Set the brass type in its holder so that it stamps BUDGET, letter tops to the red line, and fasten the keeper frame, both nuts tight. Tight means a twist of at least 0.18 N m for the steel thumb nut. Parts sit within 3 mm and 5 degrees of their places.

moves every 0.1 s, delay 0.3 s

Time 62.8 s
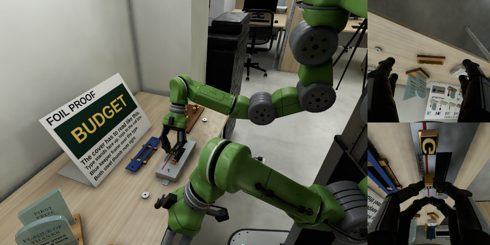C535 R484651414482588457592500461011t519487646i518514646m482505646r482495646e568609421 L485626314453588499501500400126t518574647i518426647m482426647r482574647e583607316

R505490489
R509495481
R510499479
R509499483
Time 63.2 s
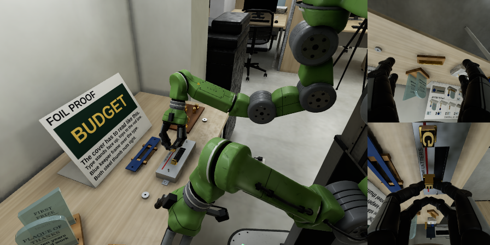C535 R484646414482588457592500461009t519488645i518514645m482505645r482495645e568607421 L485626314453588499501500400126t518574647i518426647m482426647r482574647e583607316

R505499490
hold
R501500500499499500500
hold
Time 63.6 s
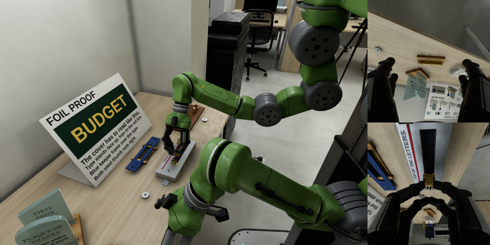C535 R487645406482588457592500461009t519488645i518514645m482505645r482495645e572608419 L485626314453588499501500400126t518574647i518426647m482426647r482574647e583607316

R501499500
hold
hold
R500501500500500501500
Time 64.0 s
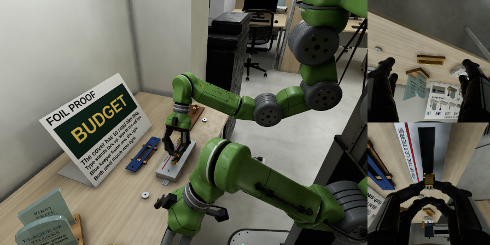C535 R487646406482588456592500462009t519488645i518514645m482505645r482495645e572609418 L485626314453588499501500400126t518574647i518426647m482426647r482574647e583607316

R500504500500499501500
R500509499
R500512499
R501511500
R501508500
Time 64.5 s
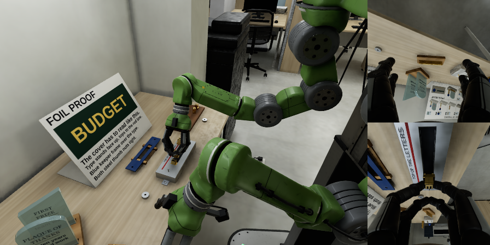C535 R487647405482588456593500463009t519488645i518514645m482505645r482495645e572609418 L485626314453588499501500400126t518574647i518426647m482426647r482574647e583607316

R501506499
R501506499
R501505499
R500503499
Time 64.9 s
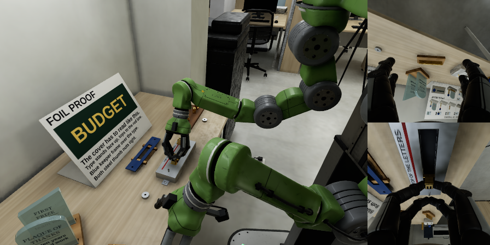C535 R487651405482588456593500463009t519488645i518514645m482505645r482495645e573610418 L485626314453588499501500400126t518574647i518426647m482426647r482574647e583607316

R500502499
hold
hold
Re500508500
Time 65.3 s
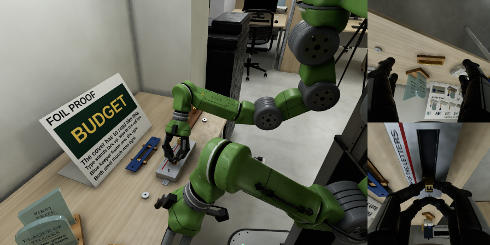C535 R487654405482588456593500463009t519489645i518514645m482505645r482495645e573612418 L485626314453588499501500400126t518574647i518426647m482426647r482574647e583607316

Re500508500
hold
hold
Rt500520490i500471485m500471482r500529482
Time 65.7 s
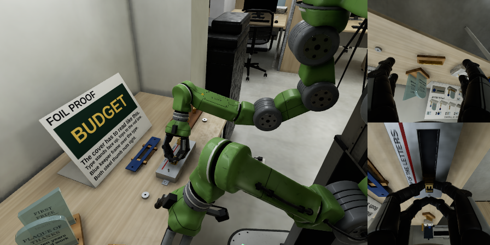C535 R487654405482588456593500463009t519489645i518514645m482505645r482495645e572613418 L485626314453588499501500400126t518574647i518426647m482426647r482574647e583607316

Rt500507497i500489496m500489495r500511495
Rt500499500i500501500m500501500r500499500
Rt500499500
Rt500499500i500501500m500501500r500499500
Rt500498500i500501500m500501500r500499500
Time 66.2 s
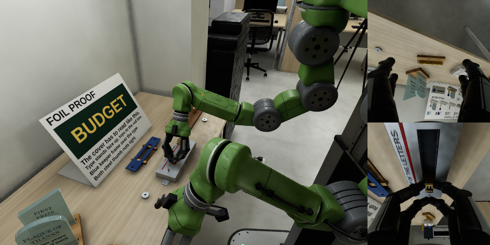C535 R487654405482588456593500463010t519488645i518514646m482505646r482495646e572614418 L485626314453588499501500400126t518574647i518426647m482426647r482574647e583607316

Rt500494500i500505500m500506500r500493500
Rt500492500i500508500m500512500r500488500
Rt500495500i500506500
Rt500499500i500502500m500508500r500492500
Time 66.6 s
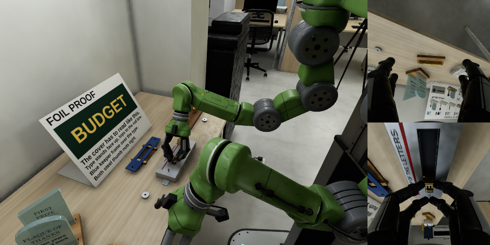C535 R487654405482588456593500463015t519485646i518517646m482508646r482493646e572614418 L485626314453588499501500400126t518574647i518426647m482426647r482574647e583607316

Ri500498500
hold
Rt500500501
R501495500
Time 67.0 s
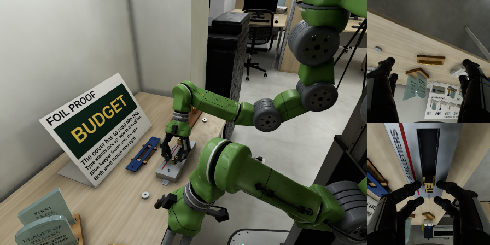C535 R487654405482588456593500463028t519479646i518523646m482519646r482481646e572614418 L485626314453588499501500400126t518574647i518426647m482426647r482574647e583607316

R501490500
R501486500
R501485502
R503487514
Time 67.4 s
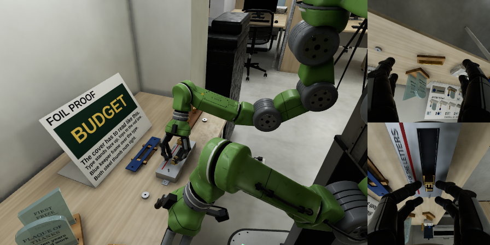C535 R487652405482588456593500462025t519479647i518521646m482520646r482480646e572614418 L485626314453588499501500400126t518574647i518426647m482426647r482574647e583607316

R506490529500501500500
R509493546501502500500
R510495554501502499500
R509497546
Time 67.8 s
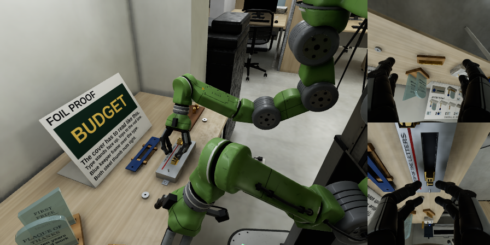C535 R487647409482588456593501462025t519479647i518521646m482520646r482480646e571612419 L485626314453588499501500400126t518574647i518426647m482426647r482574647e583607316

R506498530500501500500
R503499514
hold
hold
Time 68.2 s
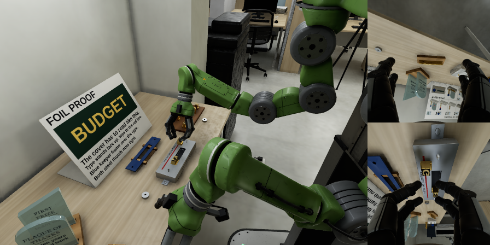C535 R491645428481588457592500460025t519479647i518521646m482520646r482480646e571609424 L485626315453588499501500400126t518574647i518426647m482426647r482574647e583607316

hold
R501504500501499499500
R501509500
R500513500
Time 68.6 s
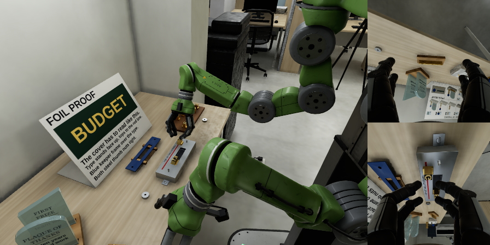C535 R491645430480588457591500460025t519479647i518521646m482520646r482480646e571609425 L485626314453588499501500400126t518574647i518426647m482426647r482574647e583607316

R501514499
R501509499
hold
hold
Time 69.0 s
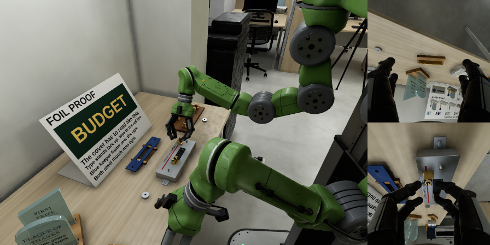C535 R491649430482589457592500461025t519479647i518521646m482520646r482480646e570610425 L485626314453588499501500400126t518574647i518426647m482426647r482574647e583607316

R501499500
Rt500503500i500499501m500498501r500502501
Rt500506500i500496501m500496501r500504501
Rm500495500r500504500
Rt500506500i500494500m500494500r500506500
Rt500506500i500494500m500494500r500506500
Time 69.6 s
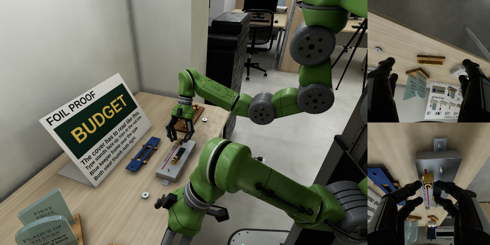C535 R491651430482589457592500460024t519480647i518521646m482520646r482480646e571611424 L485626314453588499501500400126t518574647i518426647m482426647r482574647e583607316

Rt500506500i500494500m500494500r500505500
Rt500500499i500499499m500494499r500506499
Rm500494500r500506500
Rm500495500r500505500
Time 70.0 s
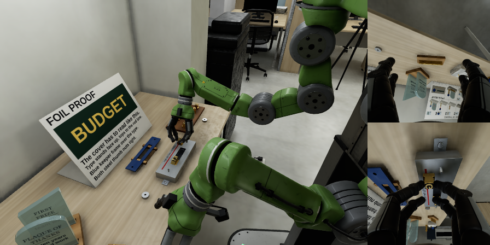C535 R491651430482589457592500460013t519487647i518516647m482514647r482486647e571611424 L485626314453588499501500400126t518574647i518426647m482426647r482574647e583607316

Rm500495500r500505500
Rt500506498i500491497m500492496r500507496
Rt500517492i500475489m500478487r500522487
Rt500526486i500463478m500466475r500534476
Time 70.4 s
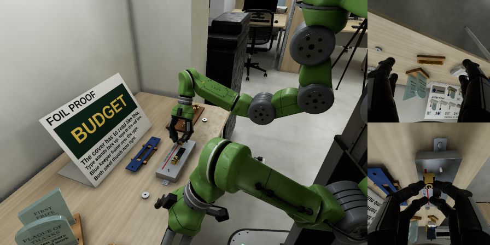C535 R491651430482589457592500460014t519486647i518516647m482508647r482491647e571611424 L485626314453588499501500400126t518574647i518426647m482426647r482574647e583607316

Rt499528484i500461475m500464473r500536474
hold
R501494500
R501489500m500465474
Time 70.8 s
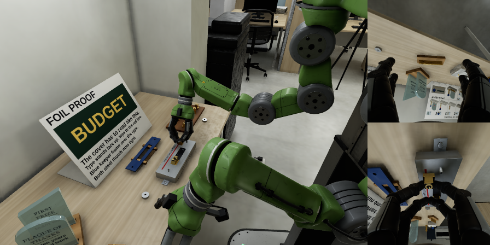C535 R491651430482589457592500460009t519488646i518514646m482504645r482495645e571611424 L485626314453588499501500400126t518574647i518426647m482426647r482574647e583607316

R501486500
R501487497
R500491488
R499496476500499500500
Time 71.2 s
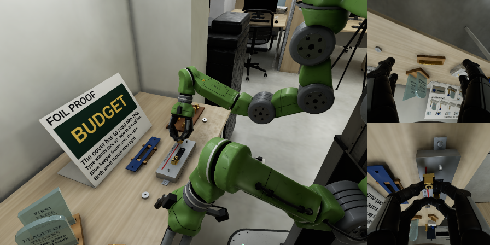C535 R491648430482589457592500460009t518488646i518514646m482504645r482495645e571610425 L485626314453588499501500400126t518574647i518426647m482426647r482574647e583607316

R497498463
R496498455
R497499462
R499499476
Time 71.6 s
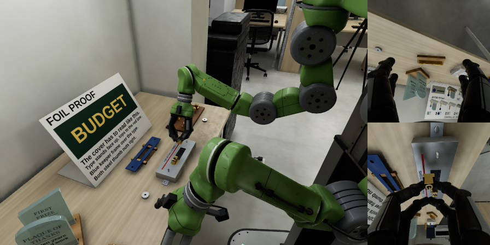C535 R490646424482589457592500461009t518488646i518514646m482504645r482495645e571610423 L485626315453588499501500400126t518574647i518426647m482426647r482574647e583607316

R500499489
hold
hold
hold
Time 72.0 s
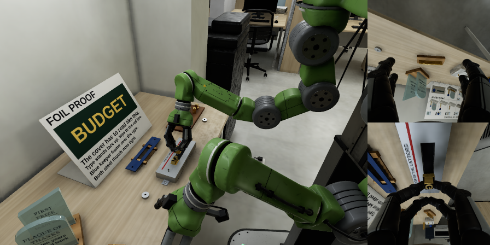C535 R489645410482589458592500461009t518488646i518514646m482504645r482495645e572612419 L485626314453588499501500400126t518574647i518426647m482426647r482574647e583607316

R500502500500500499500
R499505499
R500509499500501499500
R501512500t501527484i499462475
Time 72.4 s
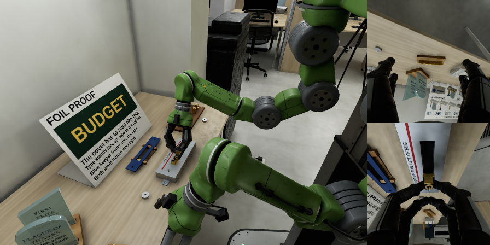C535 R489645410482589457592500461009t518488646i518514646m482504645r482495645e572612419 L485626314453588499501500400126t518574647i518426647m482426647r482574647e583607316

R501511500i499462475
R500508500i499462475
R500506499t500527485i499462476
R501506499i499462476
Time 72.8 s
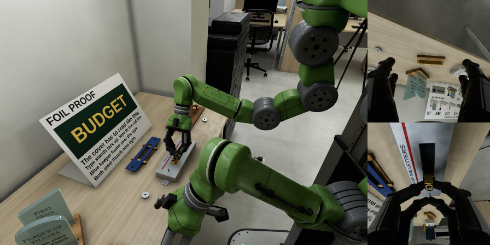C535 R488649409483589457592498460009t518488646i518514646m482504645r482495645e572613419 L485626314453588499501500400126t518574647i518426647m482426647r482574647e583607316

R501506499t500526485i499461475
R500503498i499462475
R500501499i499462475
R501500499i499462476
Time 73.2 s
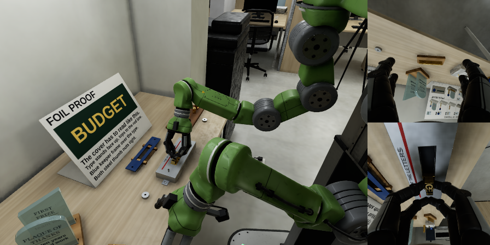C535 R488653409483589457592498460009t519489646i518514646m482504645r482495645e572614419 L485626314453588499501500400126t518574647i518426647m482426647r482574647e583607316

R501500500i499461476
Ri499462476
Ri499462475
Ri499461475
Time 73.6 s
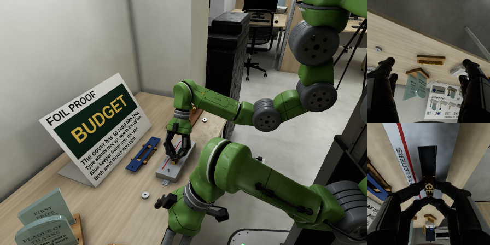C535 R488654409483589457592499460009t519489646i518514646m482504645r482495645e572614419 L485626314453588499501500400126t518574647i518426647m482426647r482574647e583607316

Rt500520489i499469483m500472482r500528482
Rt500507497i500489496m500490495r500510495
Rt500499500i500501500m500501500r500499500
Rt500499500i500501500m500501500
Rt500499500i500501500m500501500r500499500
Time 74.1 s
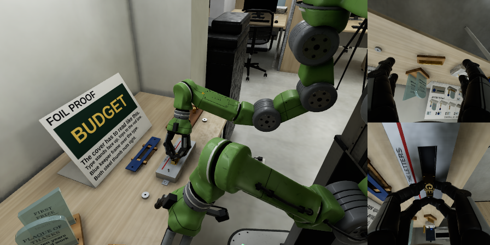C535 R488654409483589457592499460009t519488646i518514646m482504645r482495645e572614419 L485626314453588499501500400126t518574647i518426647m482426647r482574647e583607316

R501500499t500498500i500501500m500501500r500499500
Rt500494500i500505500m500506500r500493500
Rt500492500i500507499m500512500r500489500
Rt499495501i500505500m500512501r500490501
Rt499499501i500501500r500493501
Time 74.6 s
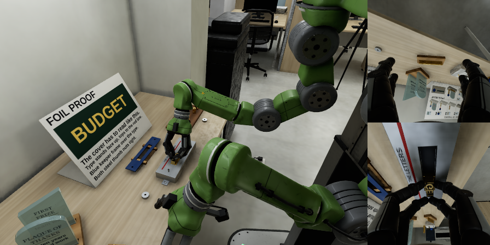C535 R488654409483589457592499460015t519486646i518517647m482507646r482492646e572614419 L485626314453588499501500400126t518574647i518426647m482426647r482574647e583607316

Ri500498500
Ri500498500m500502500
R501498500r500499500
R501488500
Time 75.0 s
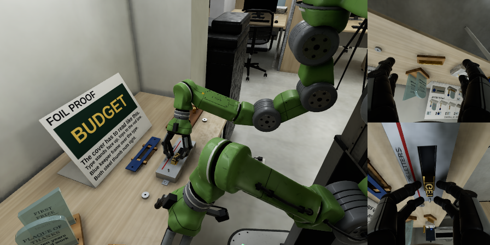C535 R488654409483589457592499460027t518479647i518522646m482519647r482482646e572614419 L485626314453588499501500400126t518574647i518426647m482426647r482574647e583607316

R501479502
R502477513
R504482526
R506488540499501500500
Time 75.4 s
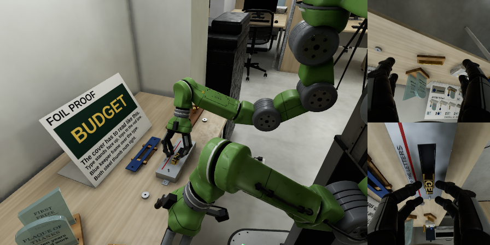C535 R488651409483589457592499460024t518480647i518520646m482520647r482480647e572614419 L485626314453588499501500400126t518574647i518426647m482426647r482574647e583607316

R508493551
R509497556500501501500
R509499556500502501500
R508500556
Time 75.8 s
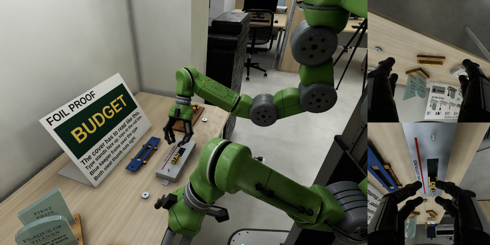C535 R490644422482588457591499459024t518480647i518520646m482520647r482480647e571611422 L485626314453588499501500400126t518574647i518426647m482426647r482574647e583607316

R508500555500501501500
R508502555500502501500
R508506553
R507512541500501500500
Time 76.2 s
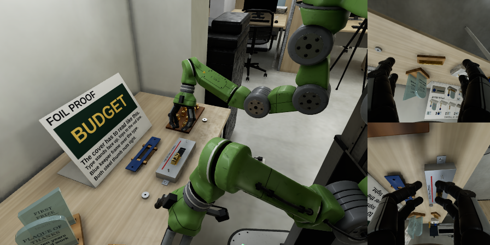C535 R493644443480588456591499458024t518480647i518520646m482520647r482480647e568607429 L485626314453588499501500400126t518574647i518426647m482426647r482574647e583607316

R505515525
R503511511
hold
hold
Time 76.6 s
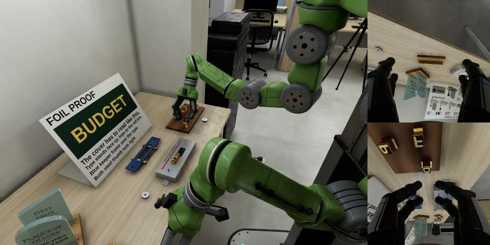C535 R496648465479587455590499456024t518480647i518520646m482520647r482480647e565604440 L485626315453588499501500400126t518574647i518426647m482426647r482574647e583607316

hold
hold
hold
R500499499
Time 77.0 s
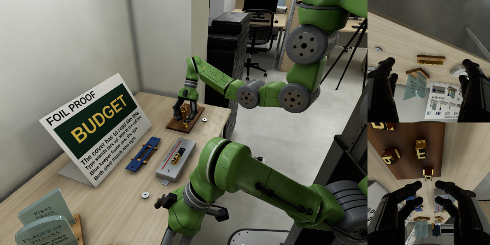C535 R496650467479587456590500456024t518480647i518520646m482520647r482480647e564604441 L485626315453588499501500400126t518574647i518426647m482426647r482574647e583607316

R500499499
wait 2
R501503499500501501500
R501508499
R501512499
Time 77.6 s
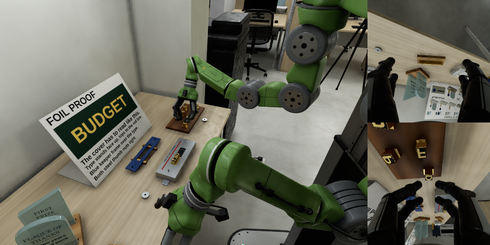C535 R496650467479587456590500456024t518480647i518520646m482520647r482480647e564604441 L485626315453588499501500400126t518574647i518426647m482426647r482574647e583607316

R501513500
R501509499
hold
hold
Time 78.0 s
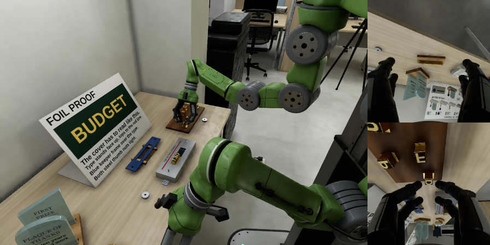C535 R496654467478587456589500455024t518480647i518520646m482520647r482480647e565606441 L485626315453588499501500400126t518574647i518426647m482426647r482574647e583607316

R501499499
Rt500504500i500498500m500497500r500503500
Rt500506500i500496500m500495500r500505500
Rt500506500i500496500m500495500r500505500
Rt500506500i500496500m500495500r500505500
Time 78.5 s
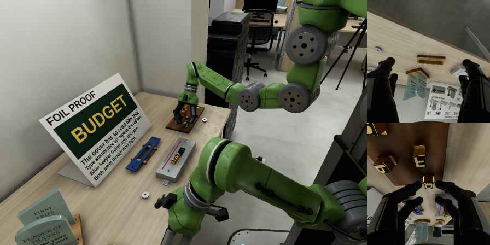C535 R496655467478587456589500455024t518480647i518520646m482520647r482480647e565607440 L485626315453588499501500400126t518574647i518426647m482426647r482574647e583607316

Rt500506500i500496500m500495500r500505500
Rt500501499i500500501m500495500r500505500
Rm500495500r500505500
Ri500500499m500495500r500505500
